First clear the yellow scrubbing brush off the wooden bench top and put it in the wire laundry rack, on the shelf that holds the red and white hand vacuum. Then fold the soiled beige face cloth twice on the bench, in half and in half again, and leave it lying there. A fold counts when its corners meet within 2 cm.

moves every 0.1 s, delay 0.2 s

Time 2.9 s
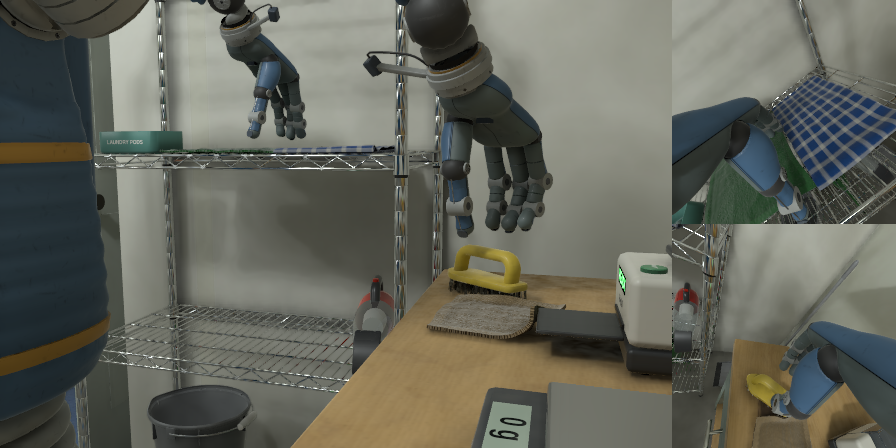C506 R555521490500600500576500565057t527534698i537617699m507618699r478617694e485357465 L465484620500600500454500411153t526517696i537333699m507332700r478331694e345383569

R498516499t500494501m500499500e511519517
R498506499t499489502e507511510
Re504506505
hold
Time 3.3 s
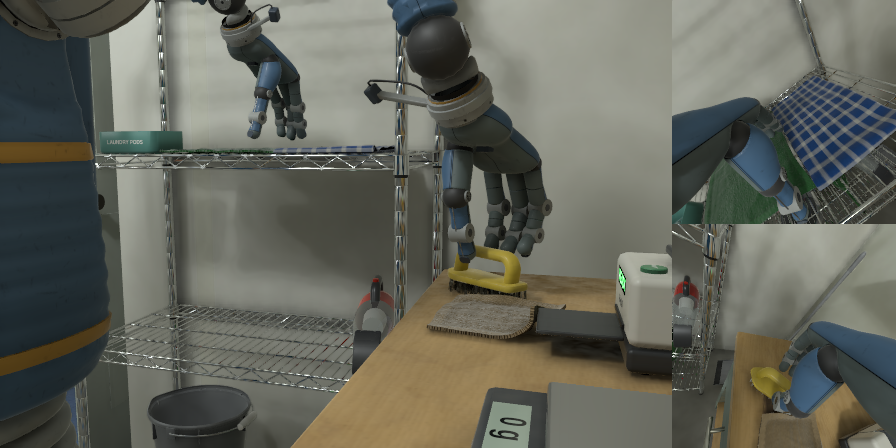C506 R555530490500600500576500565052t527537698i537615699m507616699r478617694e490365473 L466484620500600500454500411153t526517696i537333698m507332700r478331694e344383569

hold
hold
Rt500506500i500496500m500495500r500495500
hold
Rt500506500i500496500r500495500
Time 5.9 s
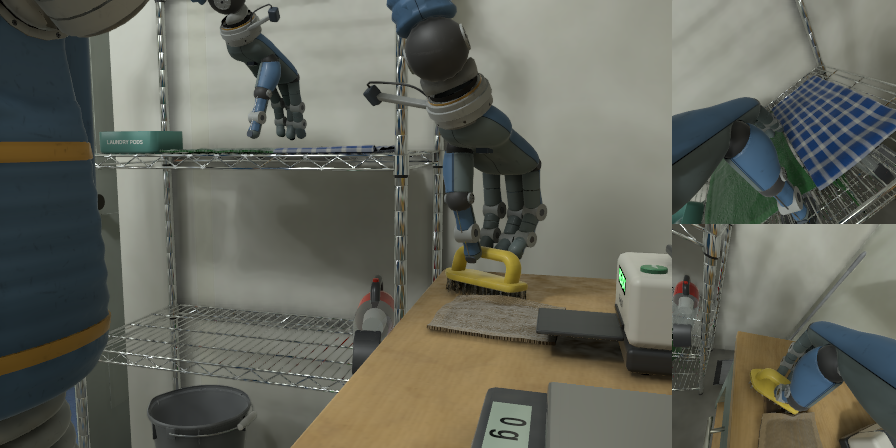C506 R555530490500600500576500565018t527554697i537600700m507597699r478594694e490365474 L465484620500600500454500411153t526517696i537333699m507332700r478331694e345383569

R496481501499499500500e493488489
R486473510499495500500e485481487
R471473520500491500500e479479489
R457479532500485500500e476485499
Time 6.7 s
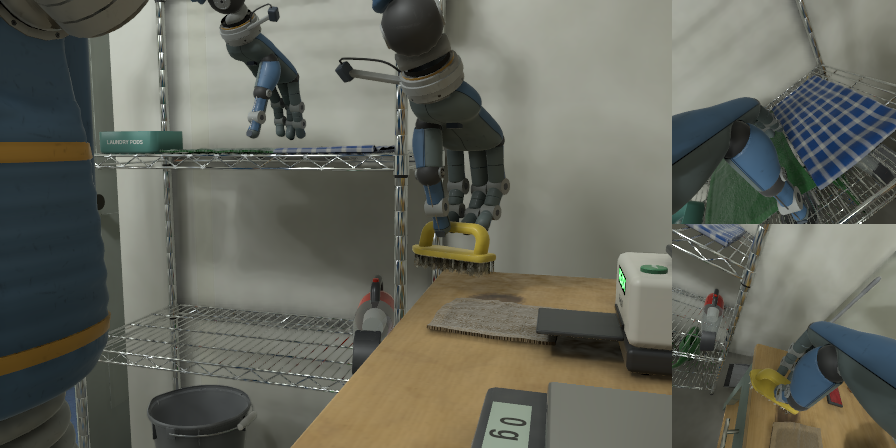C506 R542521500501600499564500577018t527554697i537600700m507597699r478594694e480357471 L465484620499600500454500411153t526517696i537333699m507332700r478331694e344383569

R440497544501479501500e483499510
R440499544501479502500e484501512
R440503543501480502500e485505516
R442511542501482502500e486513524
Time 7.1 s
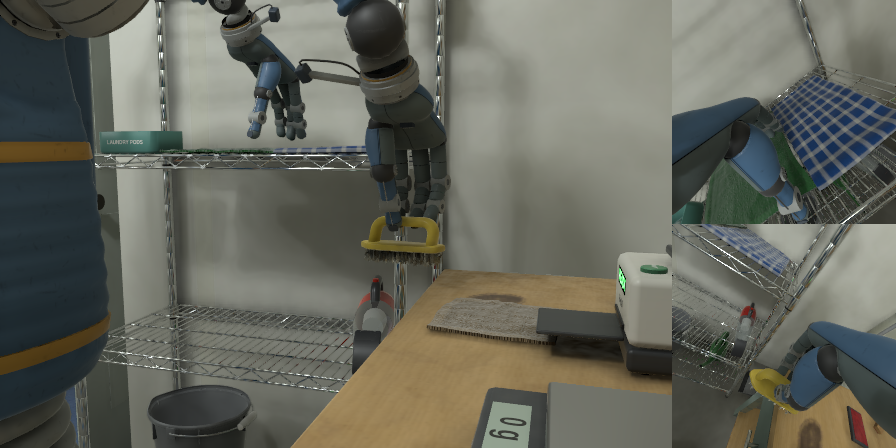C506 R523521514501600499545500589018t527554697i537600700m507597699r478594694e470356476 L465484620499600500454500411153t526517696i537333698m507332700r478331694e345383569

R443520540501484501500e486521533
R447531537501487501500e486531543
R450541533501490501500e486540550
R454548529501493501500e485548553
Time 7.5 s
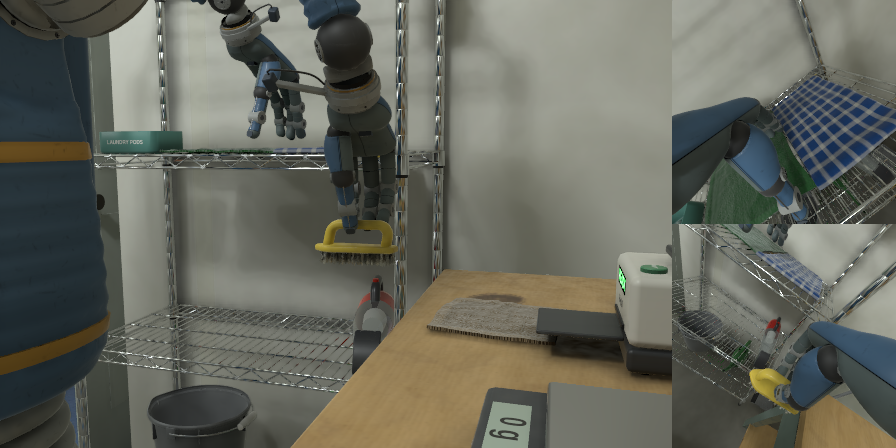C506 R505525528501600499526501597018t527554697i537600700m507597699r478594694e461358483 L465484620499600500454500411153t526517696i537333699m507332700r478331694e345383568

R456552527502495501500e485553553
R457554526502496501500e483556550
R458554525502496501500e481557547
R458555525501496500500e480558542
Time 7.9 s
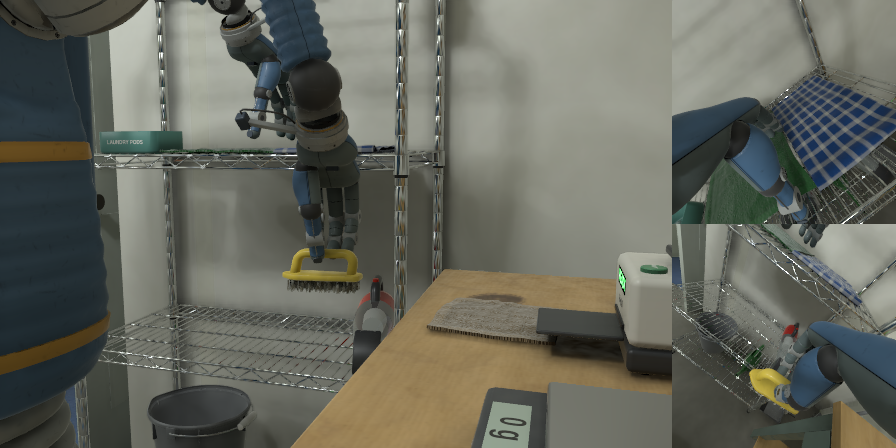C506 R489543539500600499517501599018t527554697i537600700m507597699r478594694e452375503 L465484620500600500454500411153t526517696i537333699m507332700r478331694e345383568

R458554526501496500500e479557538
R460553529501496500500e479556533
R463552534501496500500e480555529
R469548542501496500500e484552524
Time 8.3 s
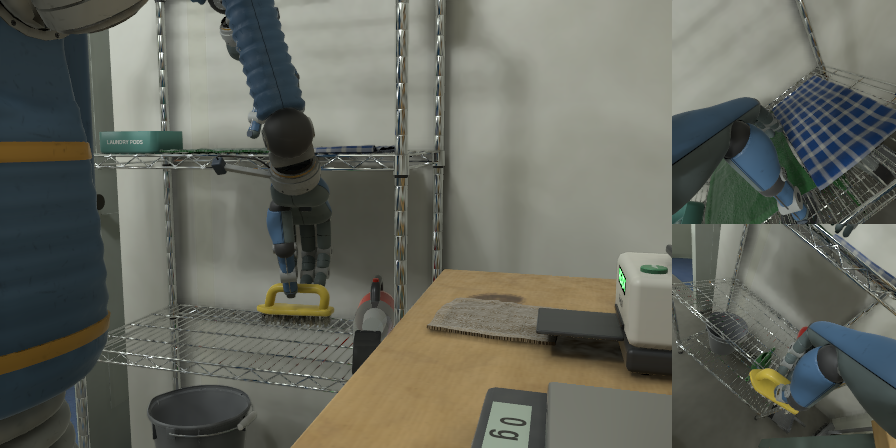C506 R475561547500600499513501599018t527554697i537600700m507597699r478594694e444392515 L465484620500600500454500411153t526517696i537333699m507332700r478331694e345382568

R474544549e490547520
R482536557502498499500e498540515
R489529562502498499500e504537512
R497521567e510533509
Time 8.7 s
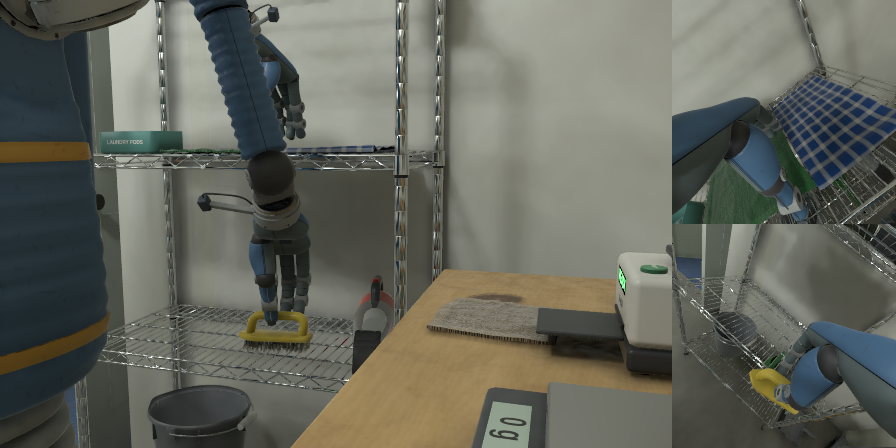C506 R466577562500600498509502600018t527554697i537600700m507597699r478594694e440407522 L465484620500600500454500411153t526517696i537333698m507332700r478331694e345382568

R503515570e517530507
R509510571
R512507571
R513506569e530535504
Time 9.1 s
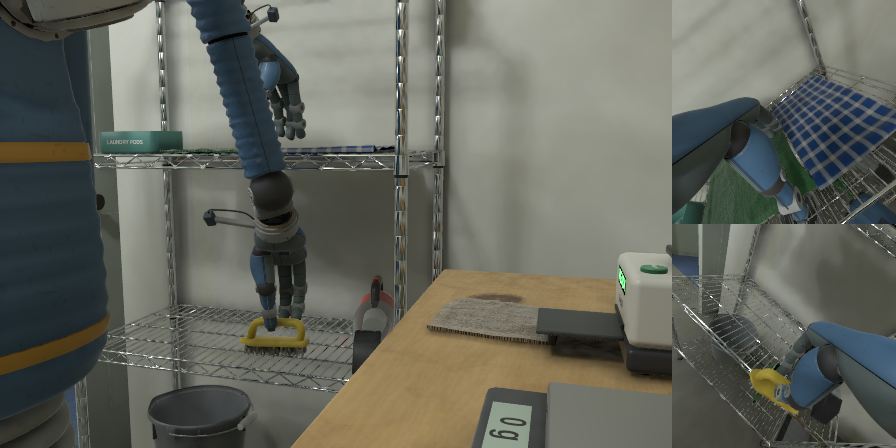C506 R466584584500600497507503600018t527554697i537600700m507597699r478594694e444415524 L465484620500600500454500411153t526517696i537333699m507332700r478331694e345382568

R511508564e533539503
R510511548e525539503
R507515529
R505512512
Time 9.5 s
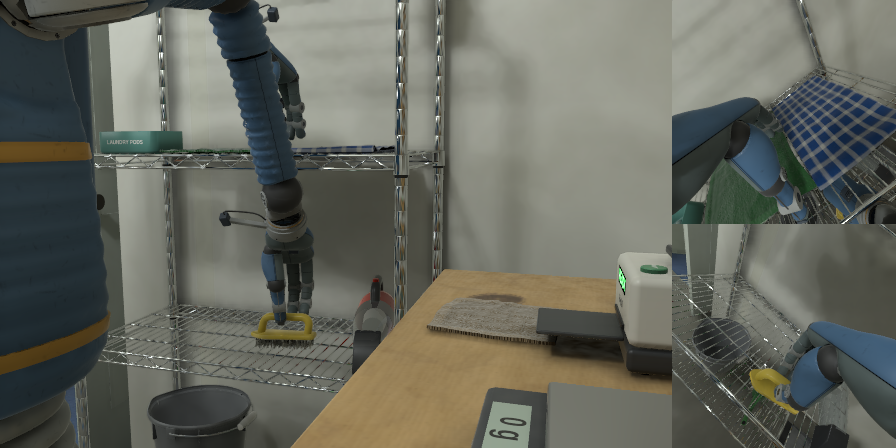C506 R468587603500600496507504600018t527554697i537600700m507597699r478594694e451422525 L465484620500600500454500411153t526517696i537333699m507332700r478331694e345382568

hold
hold
hold
hold
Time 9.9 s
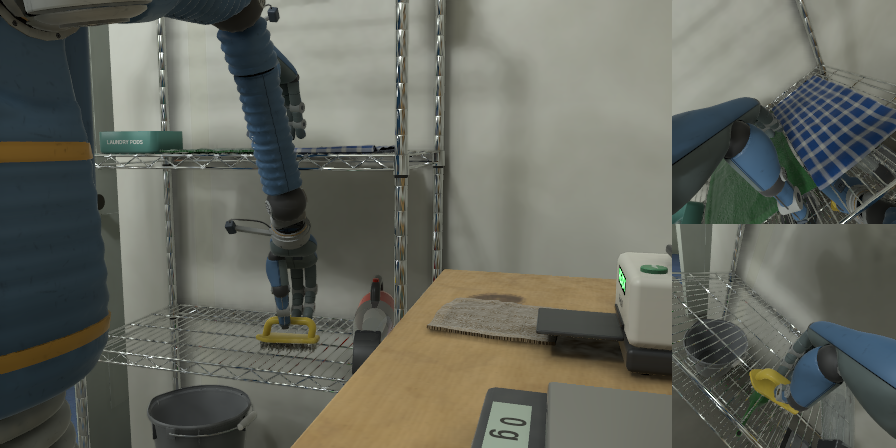C506 R470591609500600499507501600018t527554697i537600700m507597699r478594694e454429526 L465484620500600500454500411153t526517696i537333699m507332700r478331694e345382568

hold
hold
R499503499
R498507499
R498512499
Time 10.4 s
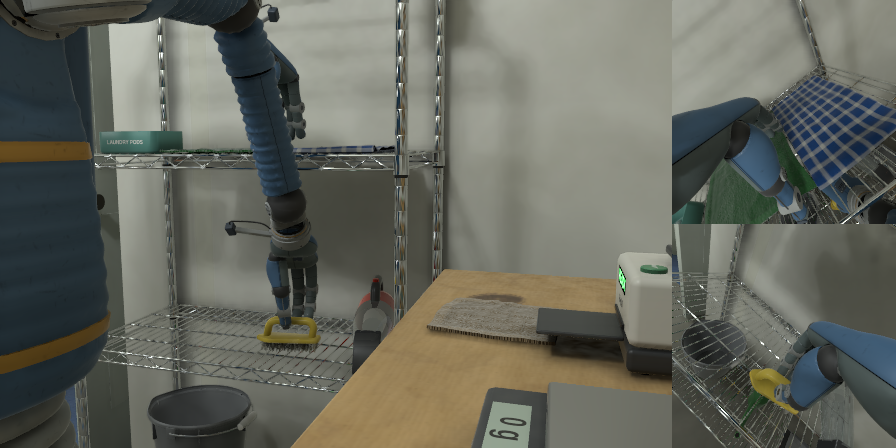C506 R470592609500600500508500600018t527554697i537600700m507597699r478594694e453430526 L465484620500600500454500411153t526517696i537333698m507332700r478331694e345382568

R499512499
R499509499
hold
hold
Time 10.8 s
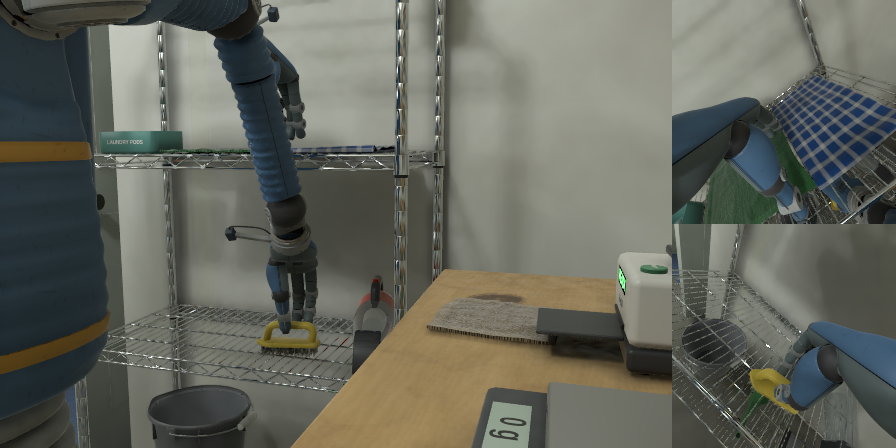C506 R470596609500600499507501600018t527554697i537600700m507597699r478594694e453434526 L465484620500600500454500411153t526517696i537333698m507332700r478331694e345382568

R499500498
hold
hold
Rt501509498i499494499m501497499
Rt499500500i500499500m500499500
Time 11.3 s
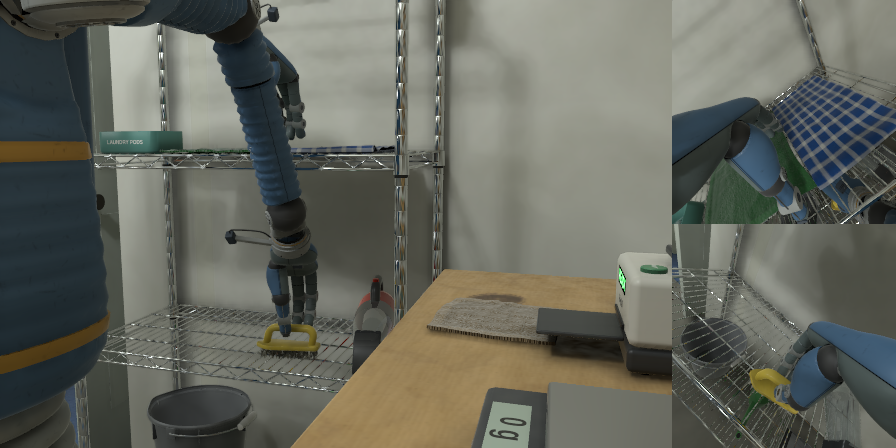C506 R470596609500600500508500600018t527554697i537599699m507596699r478594694e452434526 L465484620500600500454500411153t526517696i537333699m507332700r478331694e345382568

Rt500499500i500502500m500502500r500502500
Rt500498500i500503500m500503500r500503500
Rt500497500i500504500m500504500r500505500
Rt500492500i500508500m500509500r500512500
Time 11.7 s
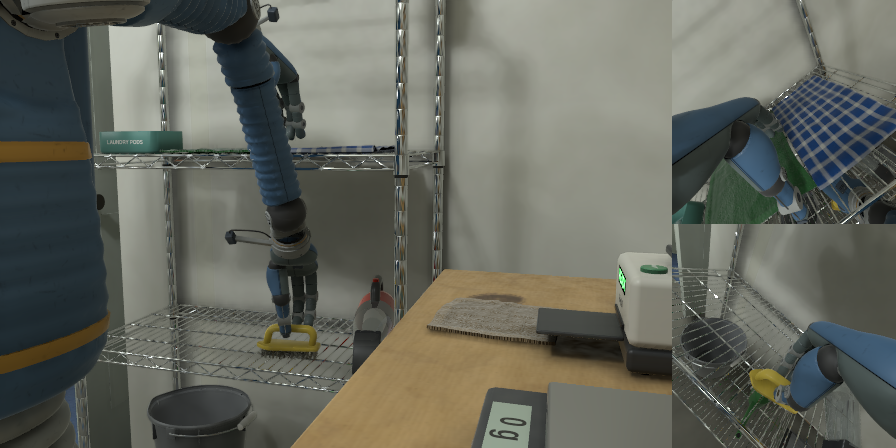C506 R470596609500600500508500600022t526551698i537601700m507598699r478595694e452434526 L465484620500600500454500411153t526517696i537333699m507332700r478331694e345382568

Rt500491500i500506500m500508500r500512500
Rt500494500i500503500
hold
Rm500501500
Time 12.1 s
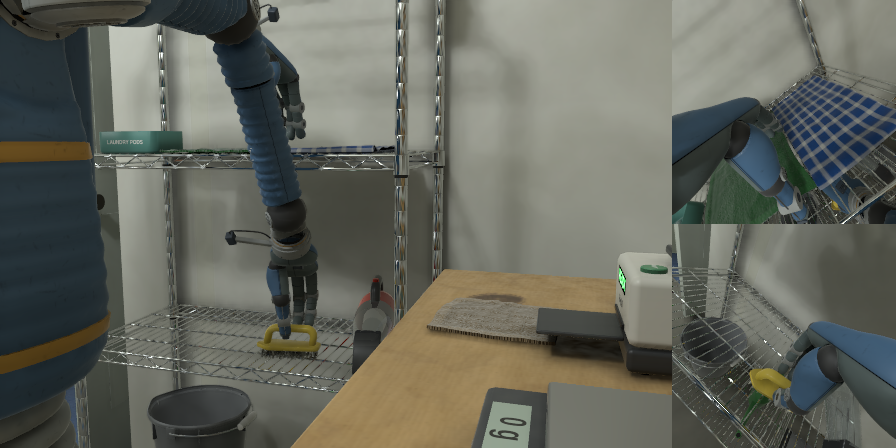C506 R470596609500600500508500600039t526543698i537608700m507607699r478608694e452434526 L465484620500600500454500411153t526517696i537333699m507332700r478331694e345382568

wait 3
R499489499
R499479497
R497465490500499500500e509472495
R495458478e508461493
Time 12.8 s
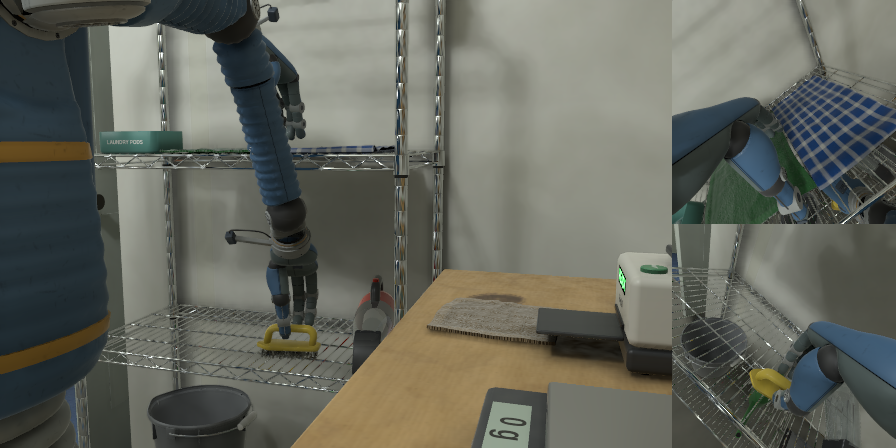C506 R470594609500600500508500600040t526542698i537607700m507608699r478609694e452432526 L465484620500600500454500411153t526517696i537333698m507332700r478331694e345382568

R491461460499497501500
R488469445499495501500
R485478433499494501500e498468492
R485482429498494501500
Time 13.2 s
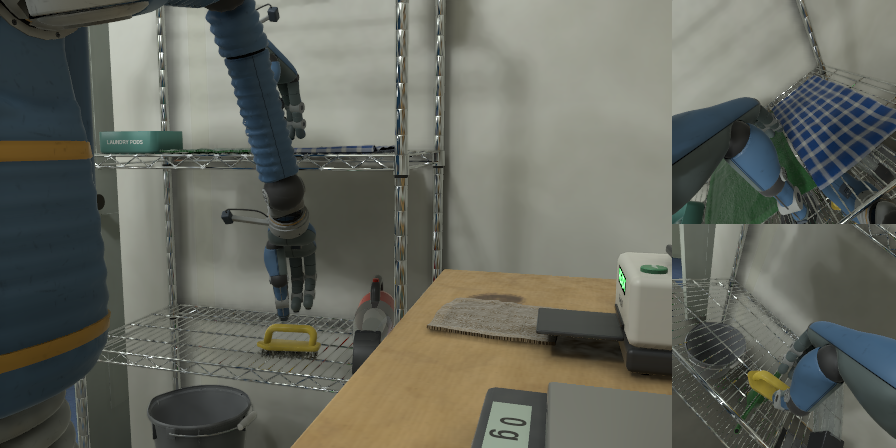C506 R469581599501600501505498600040t526542698i537607700m507608699r478609694e448417524 L465484620500600500454499411153t526517696i537333698m507332700r478331694e345382568

R487482428497495501500
R491480429497495502500e508472490
R498476430497496502500e516470488
R506471433e523468485
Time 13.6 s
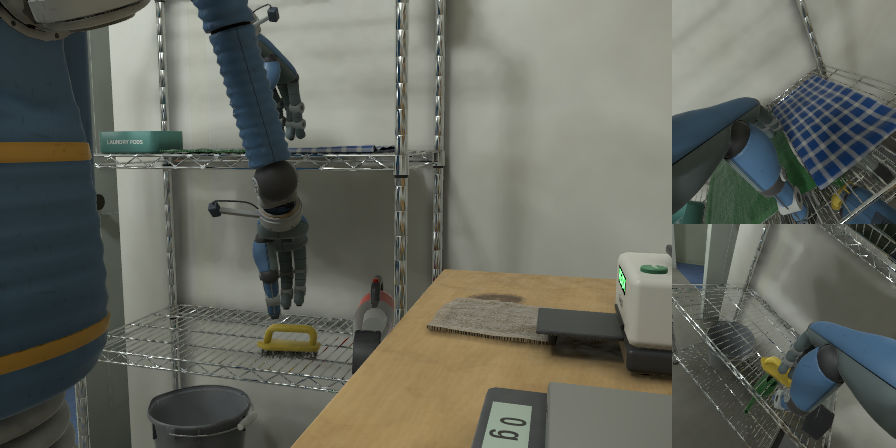C506 R466576580502600503500497600040t526542698i537607700m507608699r478609694e443409523 L465484620500600500454499411153t526517696i537333699m507332700r478331694e345383568

R515466437e528465481
R523462442497500502500e533462478
R532459449497502502500e538460474
R537457456497503502500e541458470
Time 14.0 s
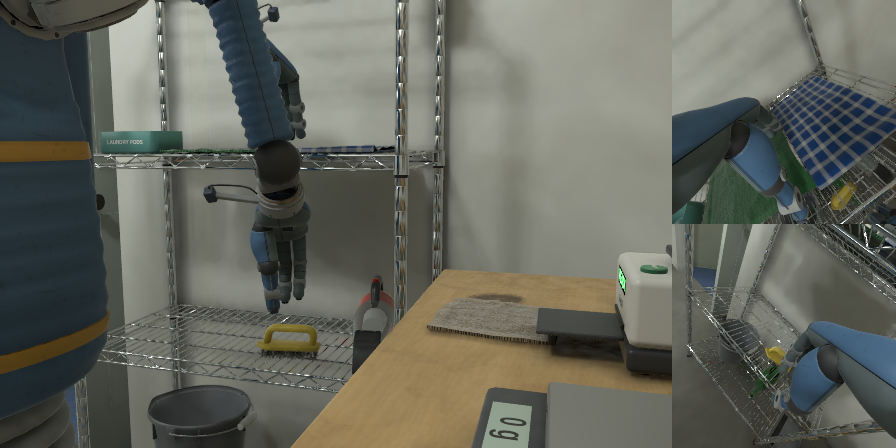C506 R469566559502600503497497600040t526542698i537607700m507608699r478609694e444399518 L465484620500600500454499411153t526517696i537333699m507332700r478331694e345383568

R542456461497504502500e541458466
R544455463497505502500e541458462
R545454464498505501500e539458458
R545454464498505501500e537459455
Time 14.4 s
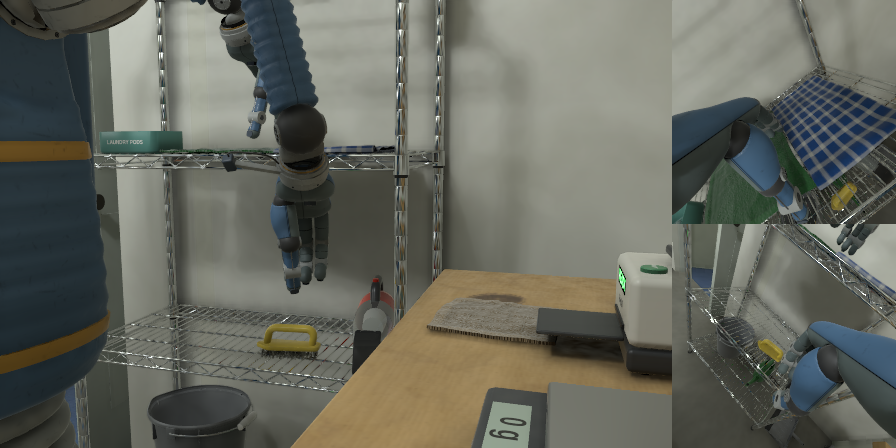C506 R481552545501600502501498600040t526542698i537607700m507608699r478609694e454385510 L465484620500600500454500411153t526517696i537333698m507332700r478331694e345382568

R545456462499505500500e526466461
R546459459499505500500e518473468
R545466453499505500500
R544474448
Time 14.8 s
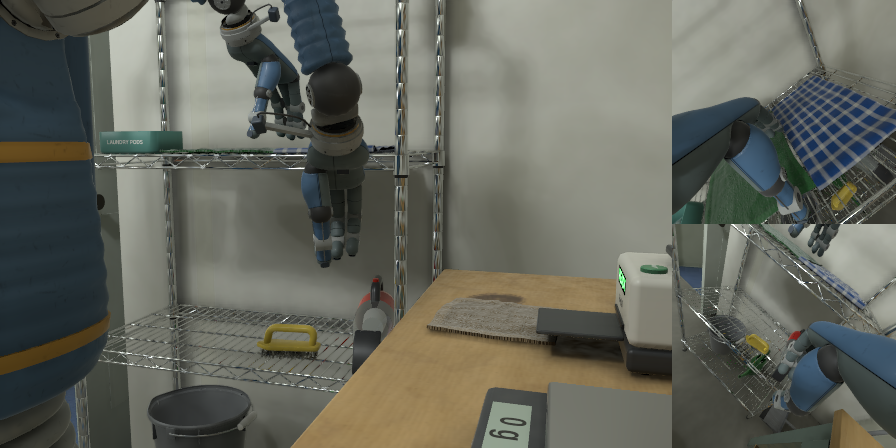C506 R498536532500600501507499600040t526542698i537607700m507608699r478609694e466369493 L465484620500600500454500411153t526517696i537333699m507332700r478331694e345383568

R542485442498503500500
R541493439
R538499436498502500500
R536502435
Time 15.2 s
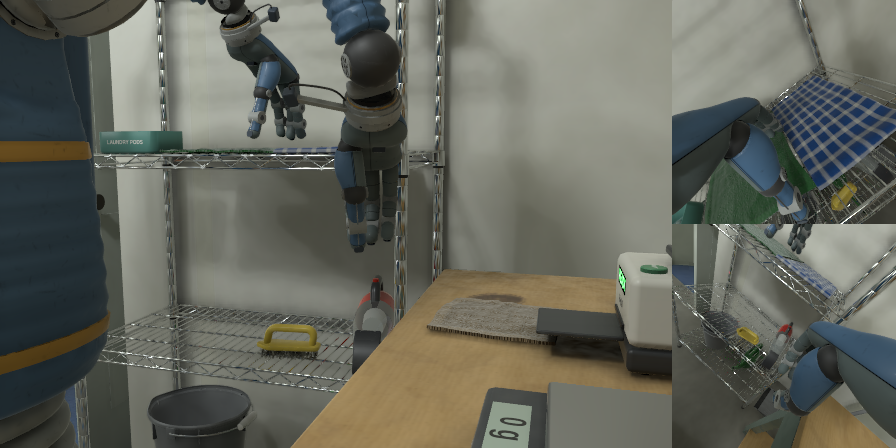C506 R513530515500600501510499599040t526542698i537607700m507608699r478609694e476364483 L465484620500600500454500411153t526517696i537333699m507332700r478331694e345383568

R535503435
R535504434
R535504435498501500500
R536504434
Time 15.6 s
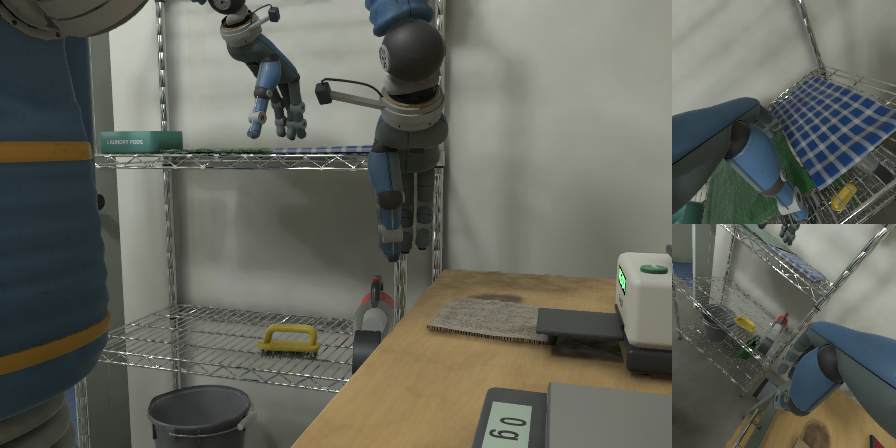C506 R523530497500600502511498599040t526542698i537607700m507608699r478609694e487364475 L466484620500600500454500411153t526517696i537333698m507332700r478331694e345383568

R536504435
R536504434498502499500
R535503436e534513465
R532503439e531513465
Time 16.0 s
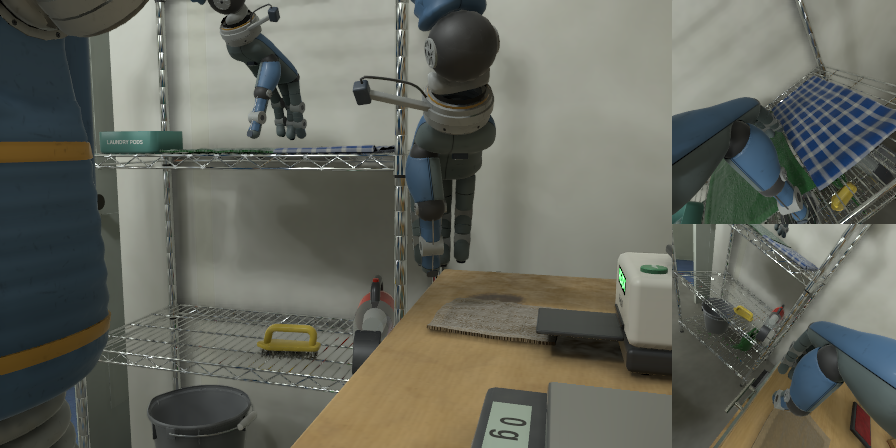C506 R535532476499600502511499599040t526542698i537607700m507608699r478609694e501367464 L465484620500600500454500411153t526517696i537333699m507332700r478331694e344383569

R527502449e525512472
R520502461e518512484
R511501477
R505500489
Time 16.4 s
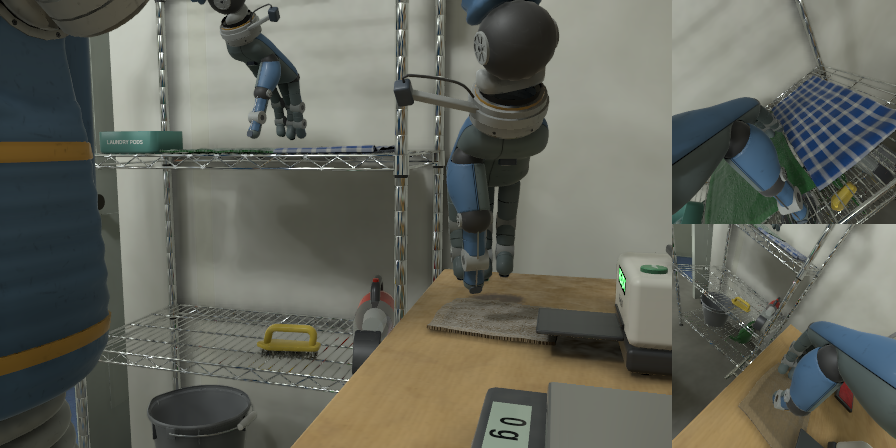C506 R547533456499600502513498599040t526542698i537607700m507608699r478609694e513371449 L465484620500600500454500411153t526517696i537333699m507332700r478331694e344383569

R500499496
hold
hold
hold
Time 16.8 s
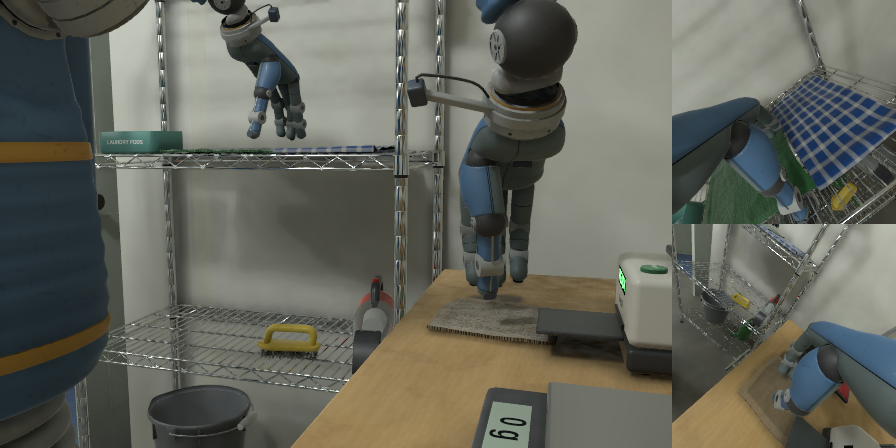C506 R548533454500600501513500599040t526542698i537607700m507608699r478609694e513371448 L465484620500600500454500411153t526517696i537333699m507332700r478331694e344383569

R500505500500499500500
R501512501500497500500
R502520502
R503523502500496500500
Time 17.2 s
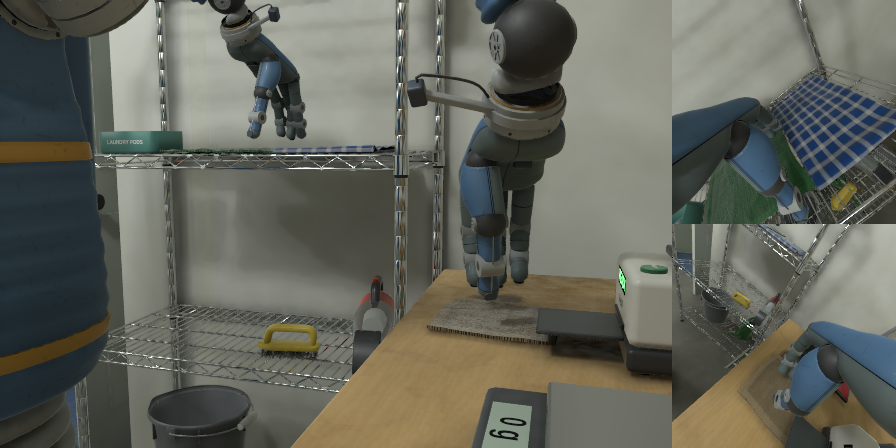C506 R549534454500600500513500599040t526542698i537607700m507608699r478609694e513371448 L465484620500600500454500411153t526517696i537333699m507332700r478331694e344383569

R501522501
R499518500
R498510499e509514502
R498504499
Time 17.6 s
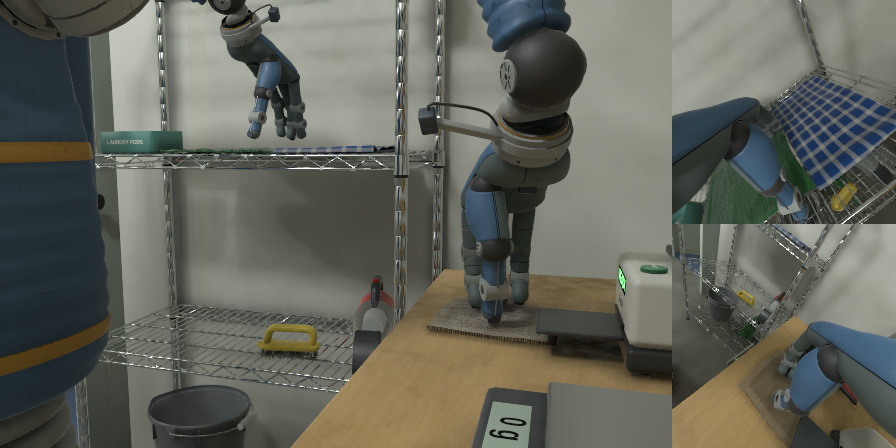C506 R550543455499600500508500600040t526542698i537607700m507608699r478609694e520378447 L466484620500600500454500411153t526517696i537333698m507332700r478331694e344383569

Ri500501500
hold
Rt501499500
hold
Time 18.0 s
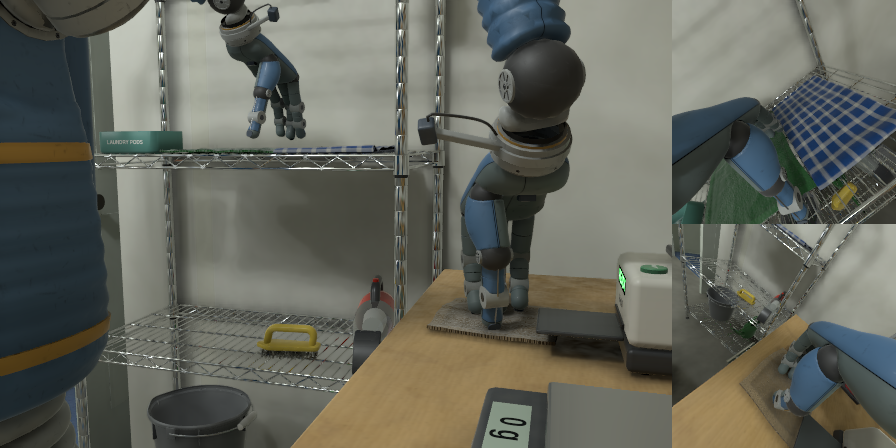C506 R550544455500600500508500600039t526542698i537607700m507608699r478609694e520379447 L465484620500600500454500411153t526517696i537333699m507332700r478331694e344383569

R499501504
R499500511
R499500522500499500500
R499500532500497500500i500502501m500501501
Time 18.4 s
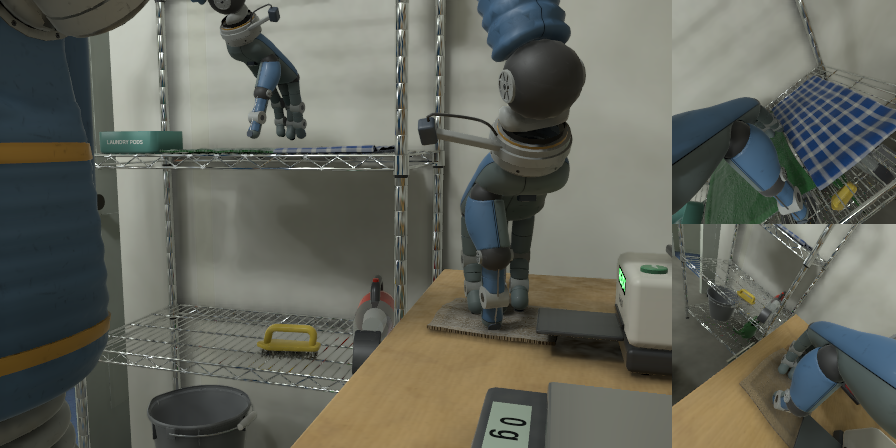C506 R550544455500600500508500600040t526541698i537607699m507607699r478609694e520380448 L465484620500600500454500411153t526517696i537333699m507332700r478331694e345383569

R499500539500495500500t501501500
R499500542500494500500m500502501e494506525
R500500543501494499500i500503501e495507525
R500500541501495499500t500502500
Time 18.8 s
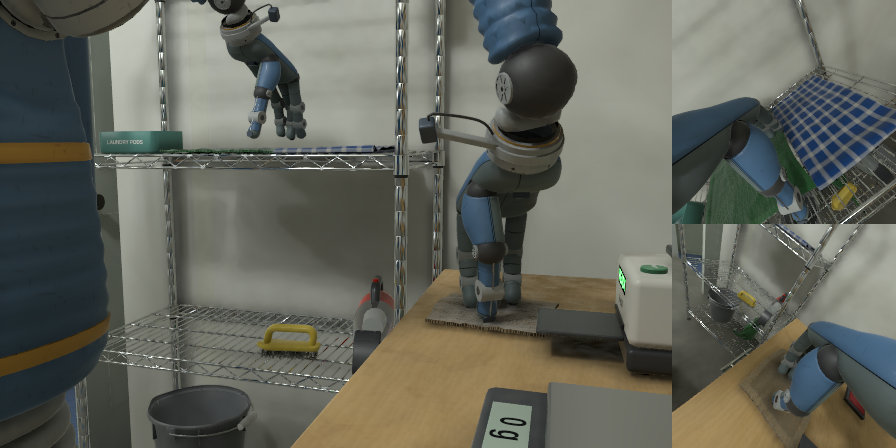C506 R550544465499600499505501600040t527541698i537606700m507607699r478609694e518379452 L465484620500600500454500411153t526517696i537333699m507332700r478331694e345383569

R500499535501496499500i500504500m500503501
R499497525501497500500
R499489514
R499478505501498500500i501503501
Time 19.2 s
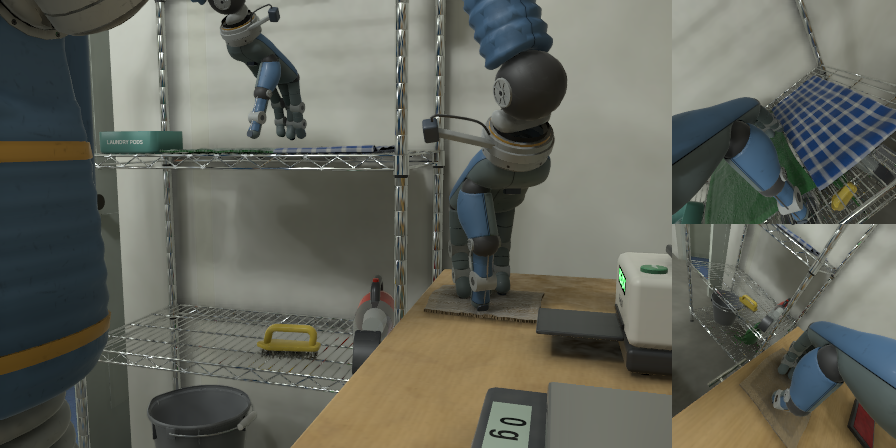C506 R550544477500600499499501600039t527542698i537607699m507607699r478609694e515379459 L465484620500600500454500411153t526517696i537333699m507332700r478331694e345383569

R504471497501495499500i500501501e490490502
R510472488501488499500t499499500i500498500m500499500e497497501
R516480481500482500500
R521487476500479500500m500499499
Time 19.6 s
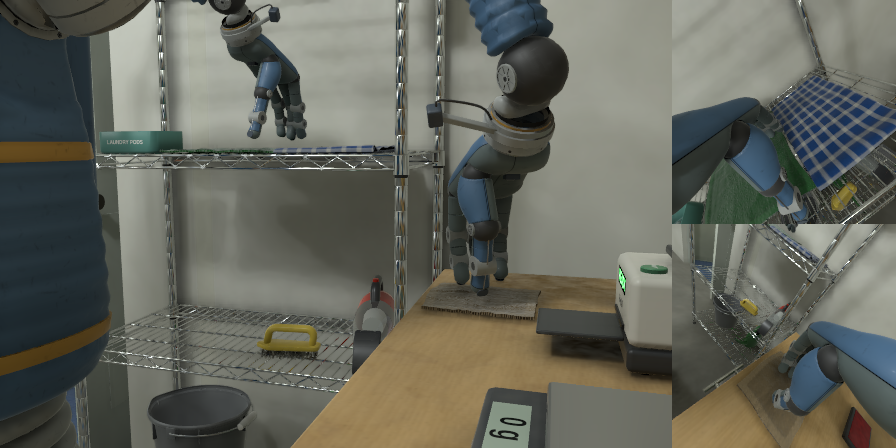C506 R551538479500600500495500600041t527543698i537611700m507609700r478609694e512376460 L465484620500600500454500411153t526517696i537333698m507332700r478331694e344382569

R522492474500478501500
R521494473499479500500
R517495476499481500500e517522499
R513495481499485500500e513519502
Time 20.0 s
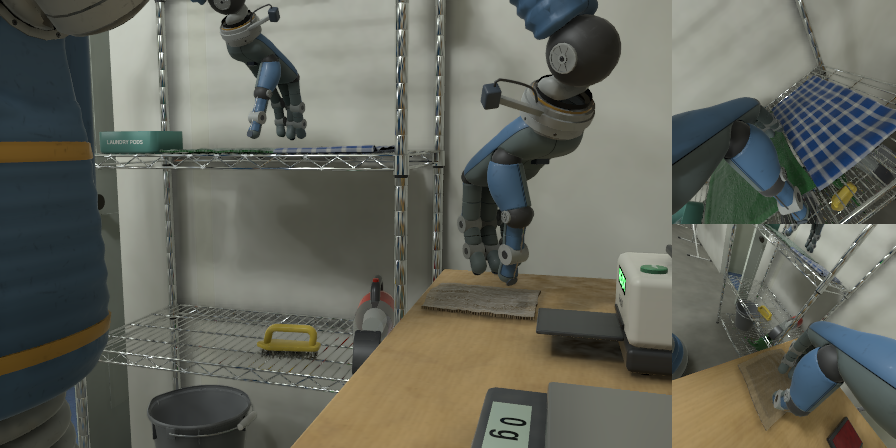C506 R558534473500600501472499596040t526542698i537608700m507608699r478609694e515378458 L466484620500600500454500411153t526517696i537333699m507332700r478331694e344383569

R508496487499490500500e510516504
hold
hold
hold
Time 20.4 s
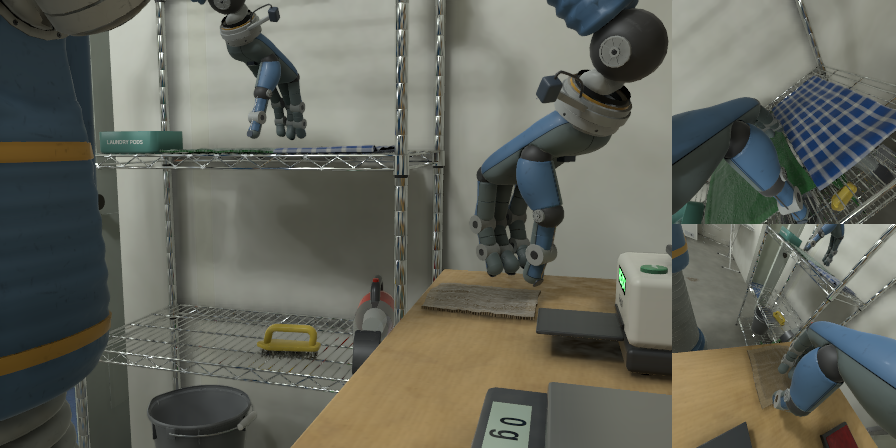C506 R562533467499600500456500590040t526542698i537608700m507608699r478609694e519382456 L465484620500600500454500411153t526517696i537333698m507332700r478331694e344382569

hold
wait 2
R499498501
hold
hold
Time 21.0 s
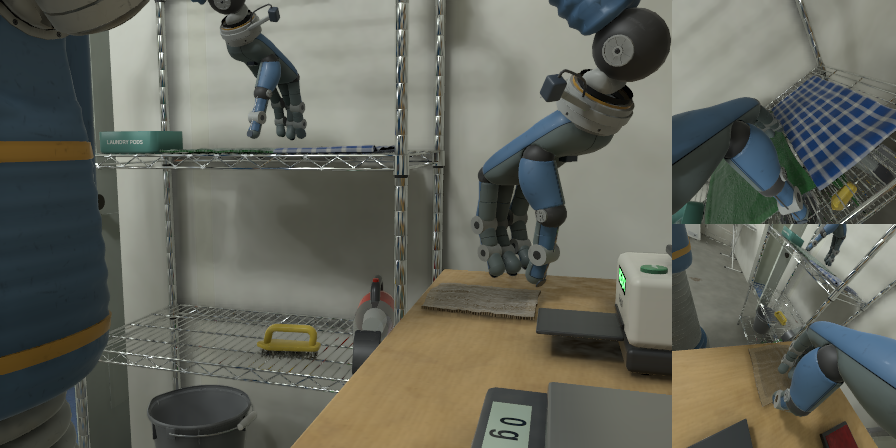C506 R563533466500600499456500590040t526542698i537608700m507608699r478609694e519383457 L465484620500600500454500411153t526517696i537333699m507332700r478331694e344382569

hold
hold
R497503498501501500500t500502500i500499500r500498500
R496509497501502499500t501506499i500496499m500499500
R495516496501503499500t500502500i500498500m500499500
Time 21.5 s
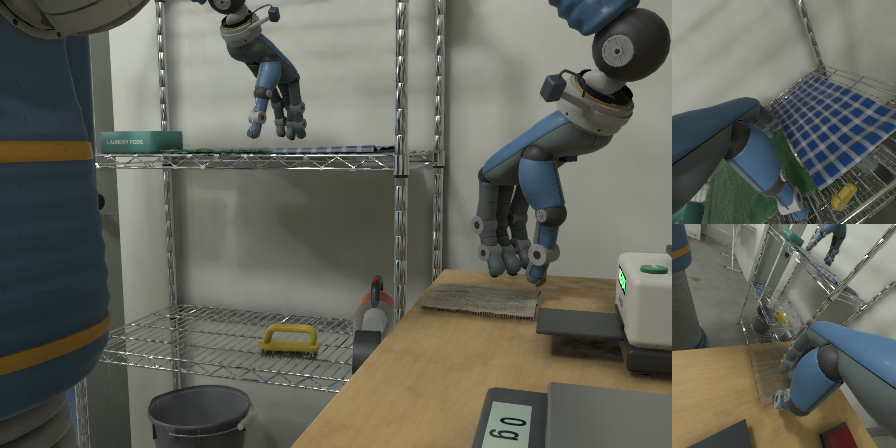C506 R563533467500600499456500590040t526542698i537608700m507608699r478609694e519383457 L465484620500600500454500411153t526517696i537333698m507332700r478331694e344382569

R495520496501503499500t500506499i500496499m500498500e511517499
R496520497t500499500i500501500m500500501
R497518498500501500500t500498500m500499500
R498514499t500496501i500502501
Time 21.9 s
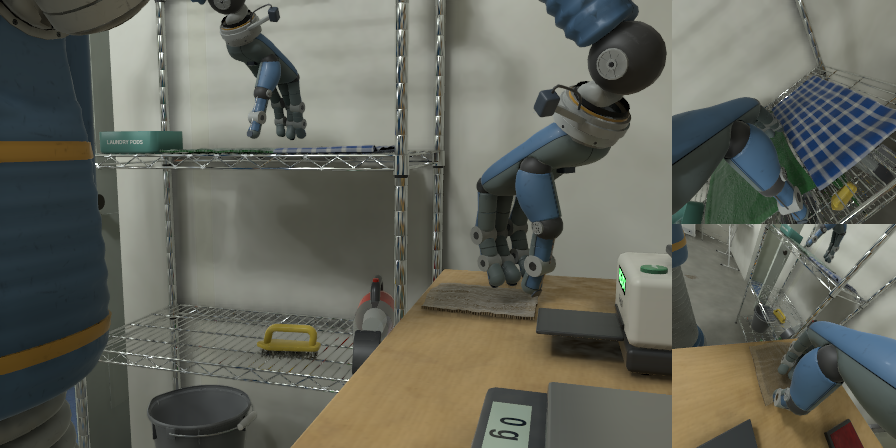C506 R562537466500600500458500591035t527546698i537605699m507607699r478607694e521385455 L465484620500600500454500411153t526517696i537333698m507332700r478331694e344382569

R498510499m500499500
R498505499
hold
hold
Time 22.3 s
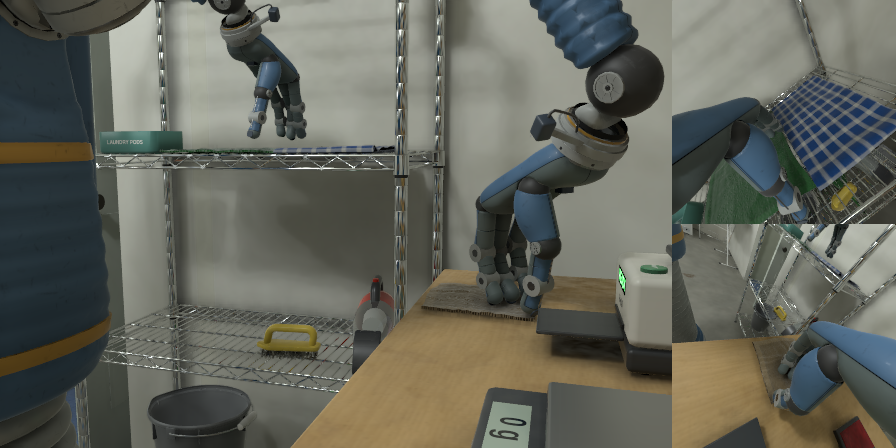C506 R562544466500600500459500591037t526544698i537606700m507606699r478607694e524389455 L465484620500600500454500411153t526517696i537333698m507332700r478331694e344383569

hold
hold
Rt500505500i500494500m500495500r500495500
hold
Rt500505500i500494500m500495500r500495500
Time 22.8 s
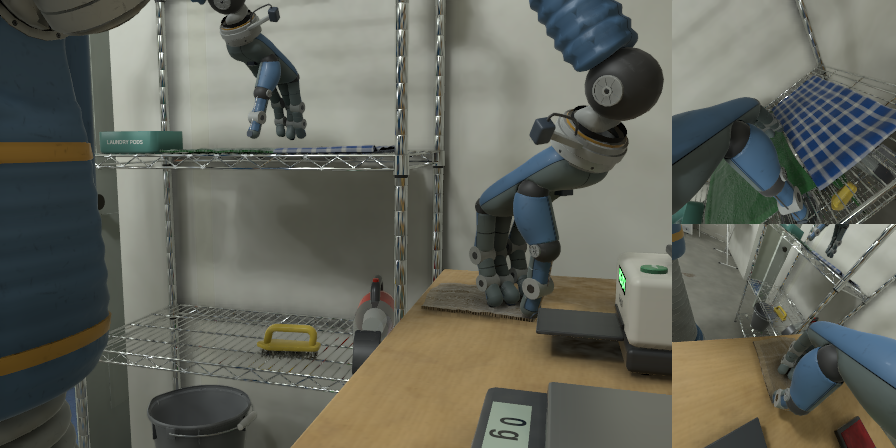C506 R562544466500600501459500591037t526544698i537606700m507606700r478607694e524389454 L465484620500600500454500411153t526517696i537333699m507332700r478331694e344383569

Rt500505500i500494500m500495500r500495500
Rt500505500i500494500m500495500r500495500
Rt500505500i500493500m500495500r500495500
Rt500505500i500493500m500495500r500495500
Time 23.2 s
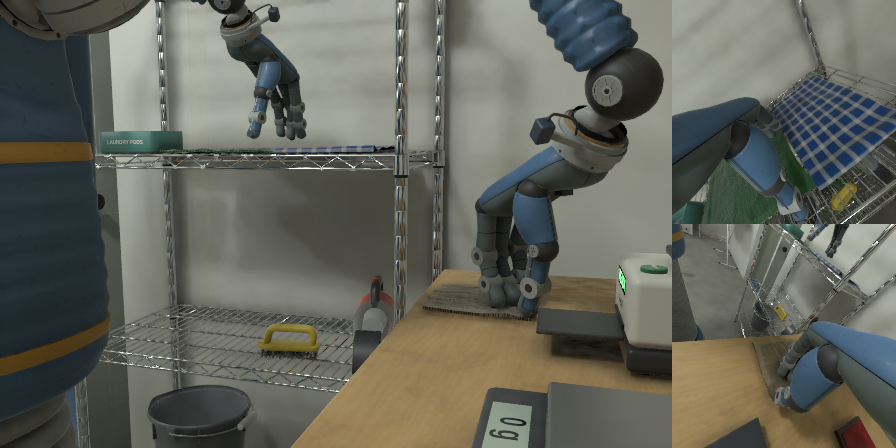C506 R562544466500600501459499591024t526549698i537599700m507599700r478600694e524389454 L465484620500600500454500411153t526517696i537333699m507332700r478331694e344383569

Rt500505500i500493500m500495500r500495500
Rt500505500i500493499m500495500r500495500
Rt500506500i500492499m500495500r500495500
Rt500506500i500493500m500495500r500495500
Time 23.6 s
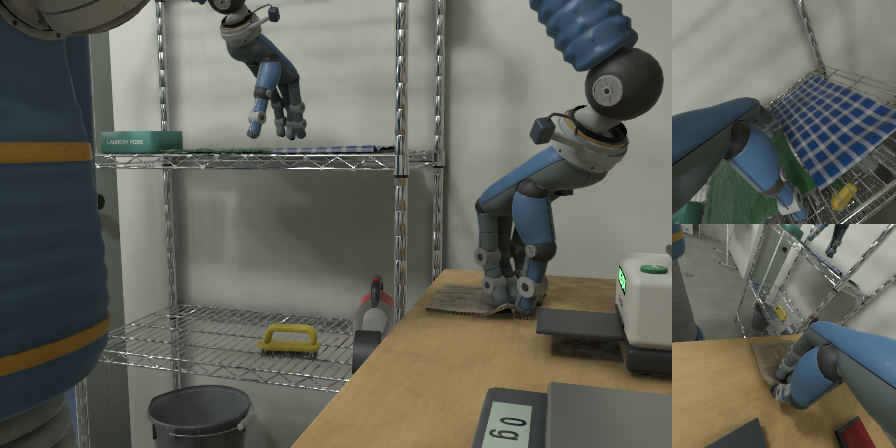C506 R562544466500600501459499591011t527555698i537591700m507593700r478594694e524389454 L465484620500600500454500411153t526517696i537333699m507332700r478331694e344383569

Rt500506500m500495500r500495500
Rt500507499i500494499m500495500r500495500
Rt500507499i500495499m500495500r500495500
Rt500503499i500496499m500495500r500495500
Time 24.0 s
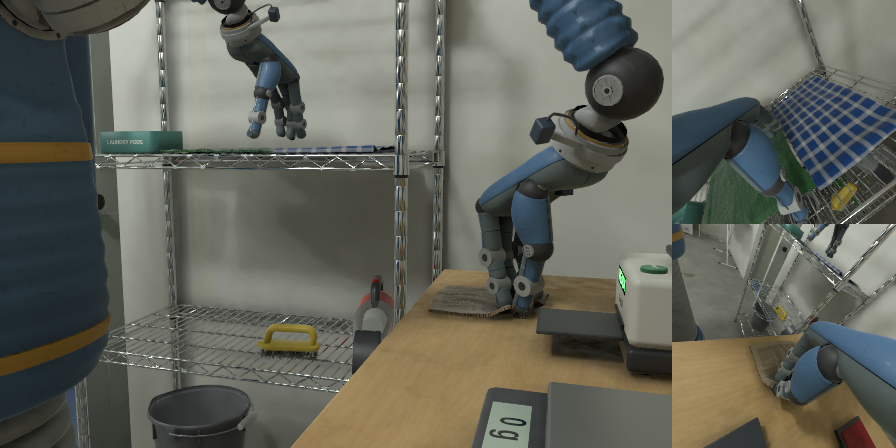C506 R562544466500600500459500591001t526559699i537585701m507588700r478588694e524389454 L465484620500600500454500411153t526517696i537333699m507332700r478331694e344383569

Rt500505499m500499500r500496500
Rt501511497i499492498m500498499
Rt501518495i499489496m500497498
Rt502521493i499486495m500496497
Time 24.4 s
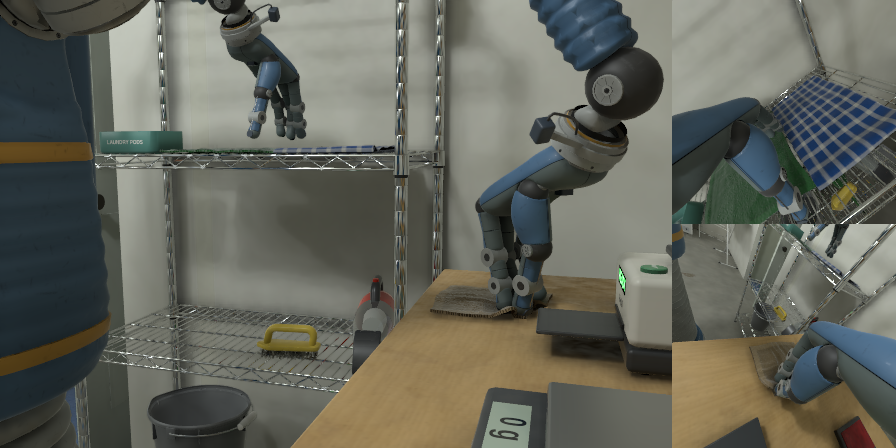C506 R562544466500600500459500591000t526560699i537584701m507583700r478581694e524389454 L465484620500600500454500411153t526517696i537333699m507332700r478331694e344383569

hold
hold
Rm501497499
R498500499
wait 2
R497493503500501500500
R495485507500503500500
R494477513500506500500e487487510
R493472517500510499500e483482512
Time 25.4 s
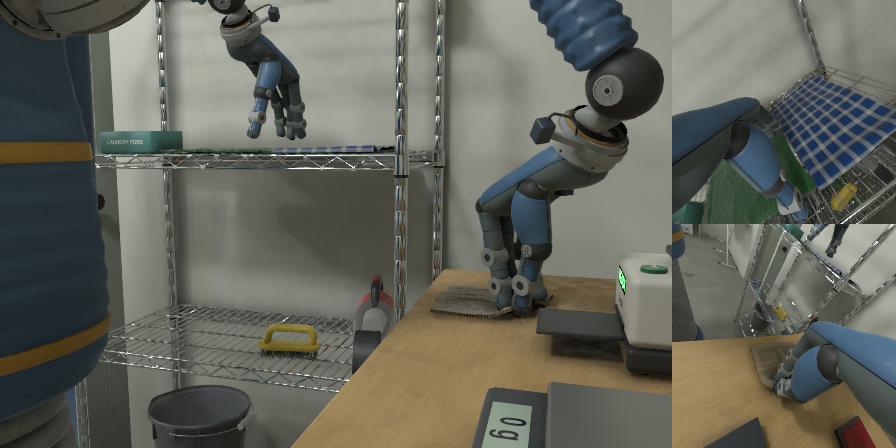C506 R562544466500600500459500591000t526562699i537584701m507582699r478581694e524389454 L465484620500600500454500411153t526517696i537333699m507332700r478331694e344383569

R495476520500515500500e483483512
R496484520500519500500e486487509
R497492519500522500500e490491507
R498496517500523500500e491492505
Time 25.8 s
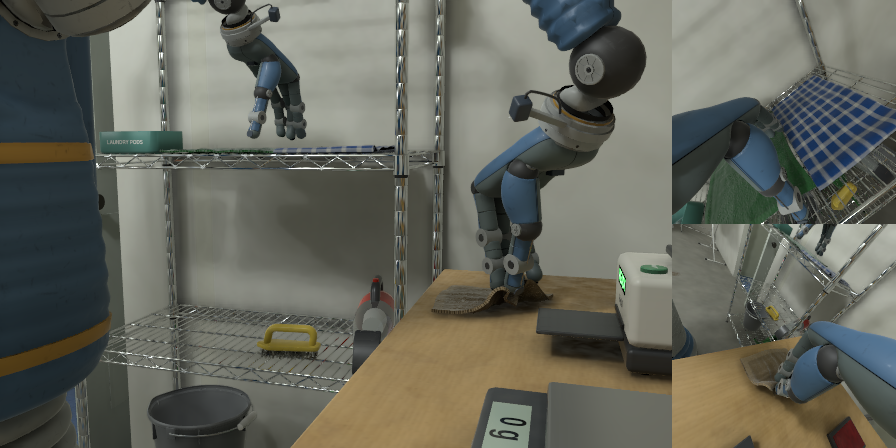C506 R560536471501600500469500595000t526562699i537584701m507582699r478581694e518381457 L465484620499600500454500411153t526517696i537333698m507332700r478331694e344383569

R498497516501524500500t502519494e492492505
R498498514501524500500
R498499513501524500500
R498499512500523499500
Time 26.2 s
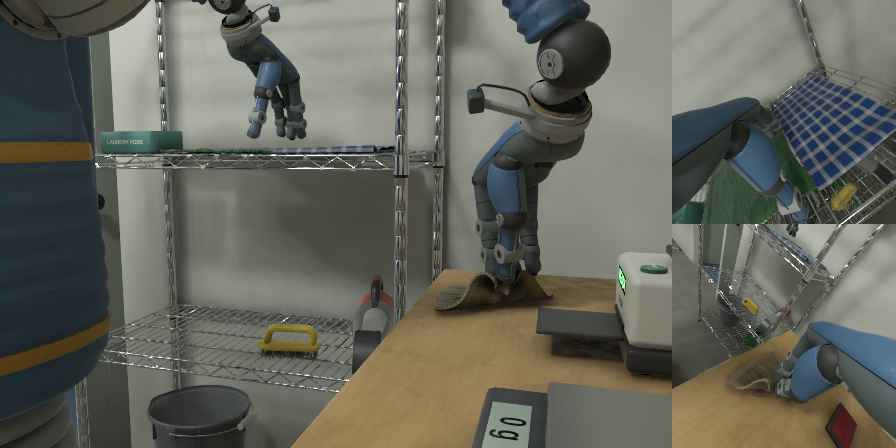C506 R560535477500600500494500600000t526562699i537584701m507583699r478581694e514377458 L466484620500600500454500411153t526517696i537333698m507332700r478331694e344383569

R499499510500523499500
R499499506500523499500
R500500502500523500500e493499510
R501500499501523500500
